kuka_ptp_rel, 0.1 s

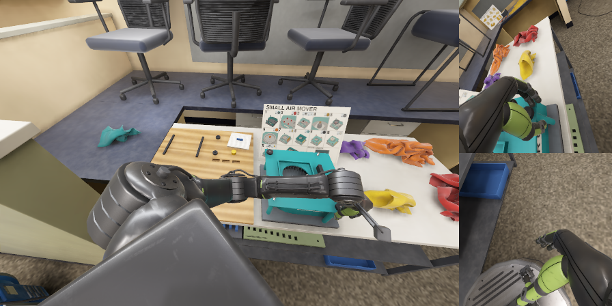R joints -31 14 0 63 85 -17 0, 141 -261 500, 16 70 -69, 54 -65 -53, 96, tips 15 -12 123, 21 106 124, 4 106 125, -13 107 122, -28 104 102. L joints 40 10 -48 102 20 -86 29, 489 -23 916, 2 -1 -100, -90 43 -2, 33, tips 15 -23 124, 24 -70 125, 6 -71 125, -10 -40 66, -21 -39 60. Torso joints 456. Base. Head 50 47. Camera 71 59 1425, 44 53 -73, 77 -64 0

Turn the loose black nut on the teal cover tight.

R: PTP_REL {A1 0.01, A2 0.00, A3 0.04, A4 -0.04, A5 0.12, A6 -0.05, A7 -0.14}
L: PTP_REL {A1 0.01, A2 -0.05, A3 -0.04, A4 0.00, A5 -0.04, A6 -0.04, A7 0.03}
L: GRIP(32.2)
